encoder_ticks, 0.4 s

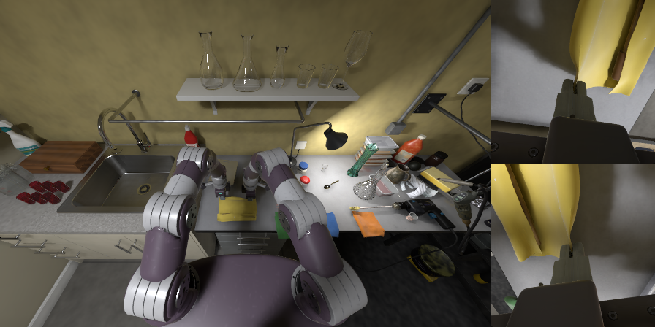R joints -21 66 6 81 1 29 -71, 490 -26 877, -3 0 -100, 100 1 -3, 2. L joints -8 55 23 76 0 27 -82, 496 127 883, -2 0 -100, -100 -1 2, 2. Torso joints 820. Base. Head 0 48. Camera 23 0 1694, 67 0 -75, 0 -100 0
1814,2797,2115,2964,2061,2380,1241,2,1956,2670,2311,2913,2054,2360,1116,2,820,0,0,2048,2047,2594

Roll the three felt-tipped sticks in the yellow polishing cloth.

1805,2748,2133,3022,2069,2361,1243,0,1952,2616,2332,2971,2059,2343,1115,5,820,0,0,2048,2046,2594
